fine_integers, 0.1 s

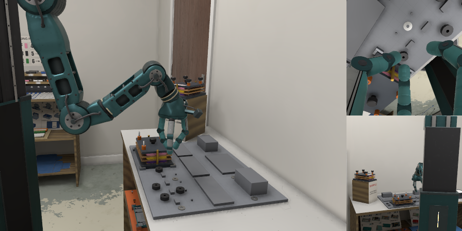R 426 116 118, -1 -4 -100, -82 -57 3, 32, tips 0 -14 153, 39 22 153, -13 7 153. Base. Camera 567 -718 425, -16 96 -24, 98 17 3
42648,11552,11768,27465,-14347,113,3223,0,-1409,15264,3861,2229,15260,-1262,729,15274,0,0,0

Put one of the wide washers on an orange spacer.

44434,9528,8969,27146,-15616,10,2473,0,-1472,15272,2762,1630,15260,-1283,732,15245,0,-2,-1
